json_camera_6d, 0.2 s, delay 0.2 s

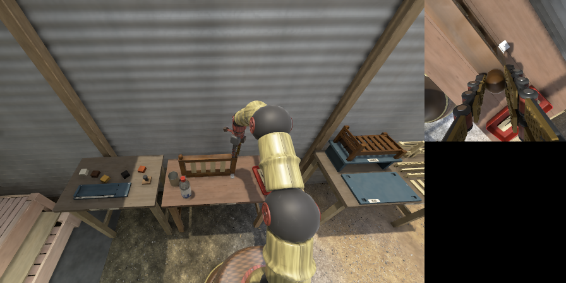R 144 73 1088, -1 68 73, 52 -62 59, 26. Camera 1082, 0 -68 -73
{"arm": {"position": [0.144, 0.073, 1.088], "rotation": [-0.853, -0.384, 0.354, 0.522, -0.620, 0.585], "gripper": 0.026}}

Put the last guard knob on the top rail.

{"arm": {"position": [0.145, 0.075, 1.090], "rotation": [-0.293, -0.706, 0.645, 0.956, -0.213, 0.201], "gripper": 0.037}}
